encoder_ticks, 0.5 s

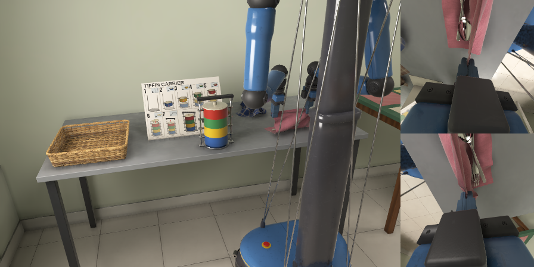R joints -21 -24 122 -3 -92 -68, 299 -141 112, 12 0 -99, 99 -1 12, 3. L joints -42 -15 116 -5 -96 -50, 301 43 112, 12 0 -99, -99 1 -12, 6. Torso joints 806. Base. Camera -1108 702 715, 89 -17 -42, -21 -98 -4
1806,1774,3441,2019,1002,1271,3,1574,1875,3367,1995,961,1483,6,806,0,0,2048

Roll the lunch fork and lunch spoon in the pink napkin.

1819,1799,3482,2008,964,1252,5,1592,1893,3410,1975,930,1456,4,806,0,0,2048
